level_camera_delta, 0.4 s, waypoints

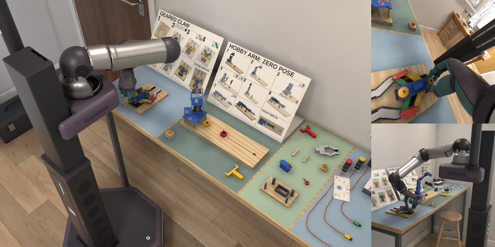R -282 1194 1341, 0 100 0, 2 0 -100, 15, tips 15 31 125, 25 61 126, 6 61 125, -10 43 56, -22 42 51. Base. Camera 1248, -2 72 70, 100 3 0

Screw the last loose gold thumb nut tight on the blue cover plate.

R500501500500500500510t500495500i500506500m500505500r500500500l501499500 B500500500
